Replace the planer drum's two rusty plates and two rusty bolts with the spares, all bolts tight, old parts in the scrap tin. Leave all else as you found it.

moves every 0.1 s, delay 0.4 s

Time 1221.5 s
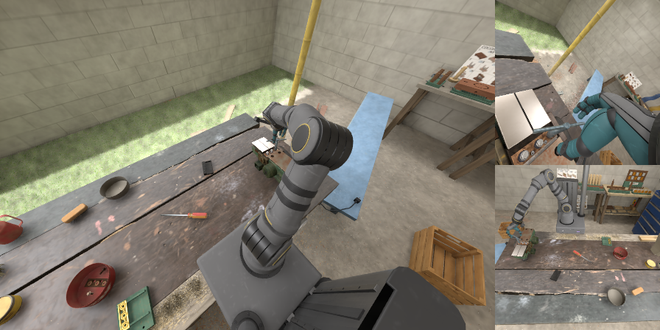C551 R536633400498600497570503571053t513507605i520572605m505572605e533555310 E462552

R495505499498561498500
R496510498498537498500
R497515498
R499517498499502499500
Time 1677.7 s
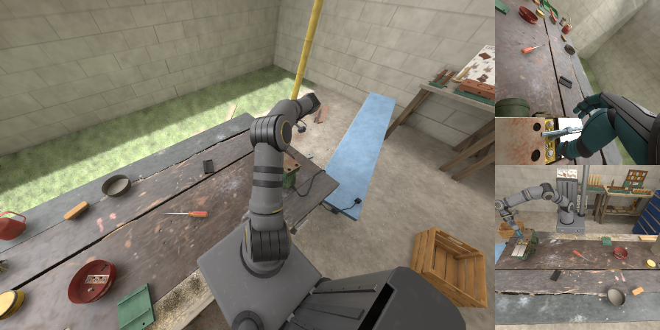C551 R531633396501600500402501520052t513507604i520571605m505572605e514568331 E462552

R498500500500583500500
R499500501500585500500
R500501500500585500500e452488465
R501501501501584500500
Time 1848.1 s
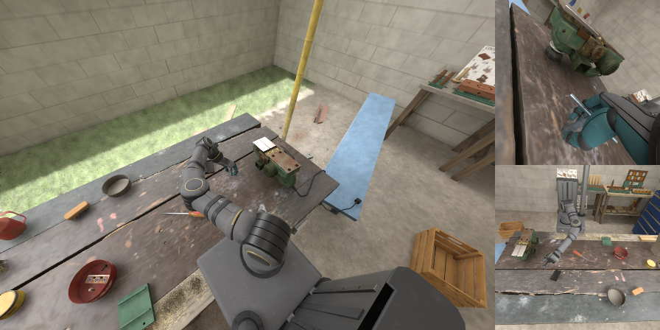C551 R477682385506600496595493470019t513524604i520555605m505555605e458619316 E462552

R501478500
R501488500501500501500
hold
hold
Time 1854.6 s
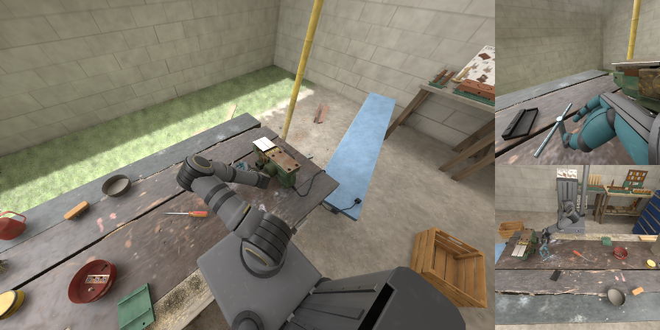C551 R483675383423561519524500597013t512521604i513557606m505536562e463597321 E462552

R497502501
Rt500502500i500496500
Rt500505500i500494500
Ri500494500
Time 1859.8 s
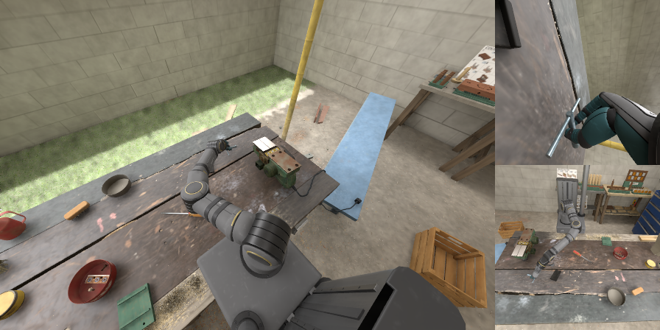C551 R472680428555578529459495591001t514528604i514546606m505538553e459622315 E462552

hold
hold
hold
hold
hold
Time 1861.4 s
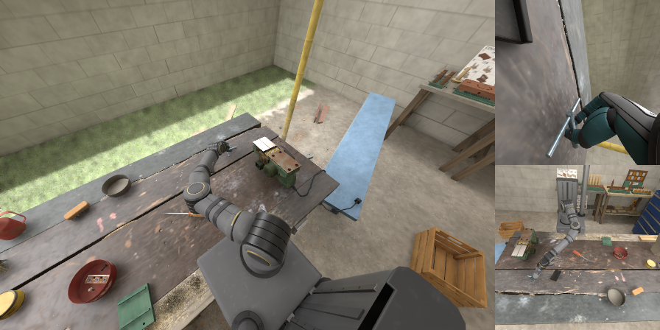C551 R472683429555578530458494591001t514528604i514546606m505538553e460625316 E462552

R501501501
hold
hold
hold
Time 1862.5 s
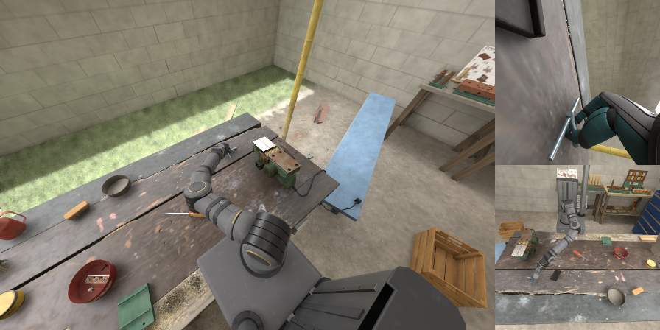C551 R472686430551578536455490588001t513528604i514546606m505538553e460624317 E462552

hold
hold
hold
hold
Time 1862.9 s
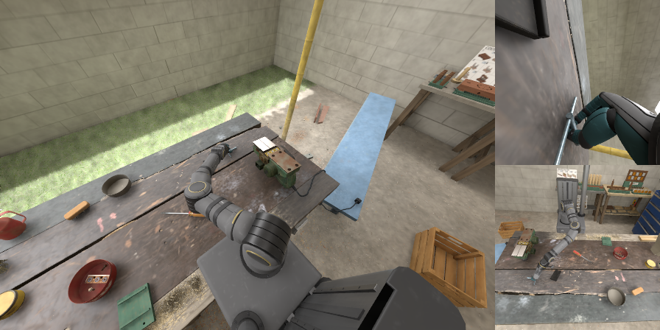C551 R472686430551578536454489588000t511529604i514546606m505538553e460625317 E462552

Ri502488496
Rt502505499i501494498
Rt500499500i500500499
Ri500501500
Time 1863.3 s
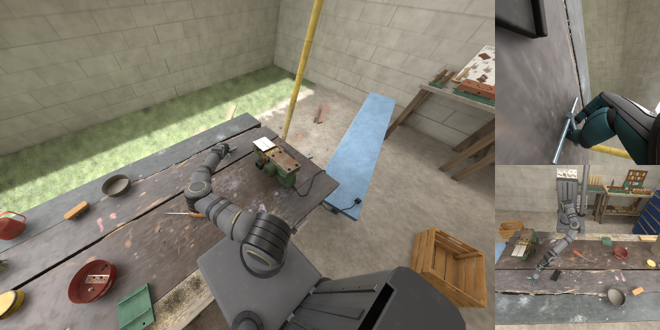C551 R472686430551578536455490588001t512528604i514546606m505538553e460624317 E462552

Rt500498500i500501500
Rt500498500i500502500
Rt500496500i499503499
Rt501489500i499512499m500500502
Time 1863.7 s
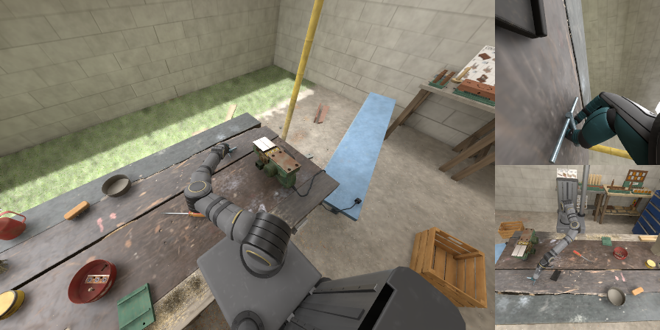C551 R472686430551578536455490588002t512528604i513547606m505538553e460624317 E462552

Rt501488500i499512499m500499506
Rt502488500i499508500m500499504
Rt503491500i500502500m500499506
R498494498t503493500m500500504
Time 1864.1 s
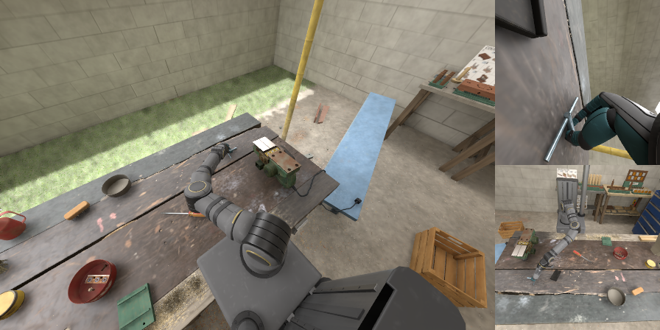C551 R472686430551578536455490588005t511525604i513549605m505538553e460624317 E462552

R493483494t503492500i500502500m500500504
R488468492t503488500i500508500
R486453490t500490500i500513500m500500502
R487443491t499496501e486473483
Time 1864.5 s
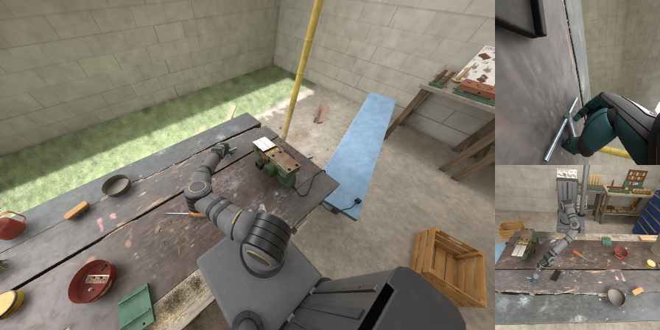C551 R472686430551578536455490588020t511515604i512559605m505536559e460624317 E462552

R489437492t498502501e488472483
R491435493i500502500e490473485
R492436494t500503500
R494443495
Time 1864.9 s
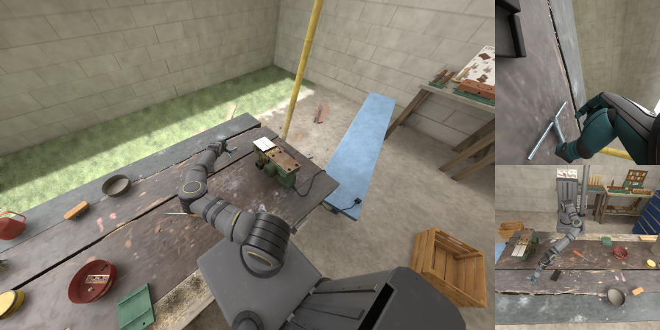C551 R469677427551578536454489588036t514503604i512568605m505536562e457620314 E462552

R495452495
R498466497
R499480498
hold
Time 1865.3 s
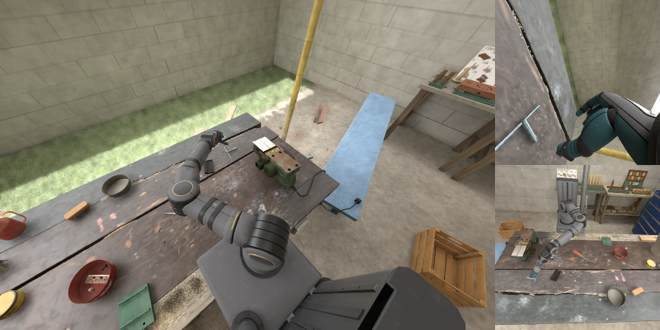C551 R466658425551578536454489588035t513506605i512572605m505536562e454611309 E462552

hold
hold
hold
hold
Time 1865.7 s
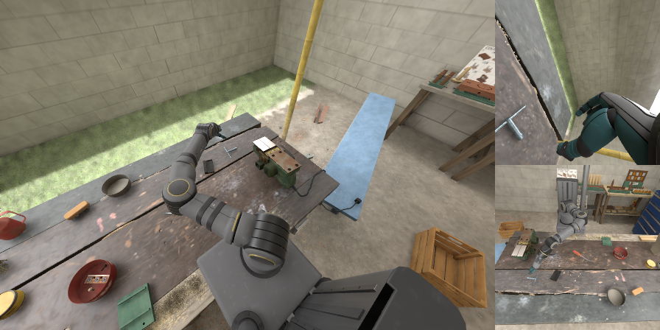C551 R465647424551578536454489588035t513507604i512572605m505536562e453605307 E462552

hold
hold
hold
hold
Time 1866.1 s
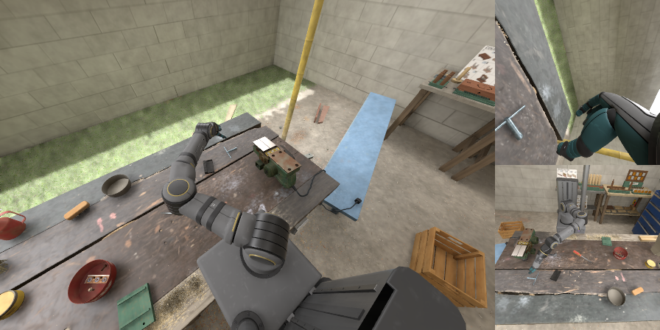C551 R465647424551578536455490588035t513507604i512572605m505536562e453605307 E462552

hold
hold
hold
hold
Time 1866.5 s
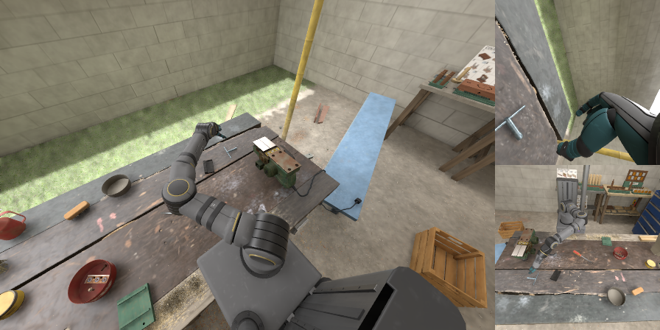C551 R465647424551578536455490588035t513507604i512572605m505536562e453605307 E462552

done
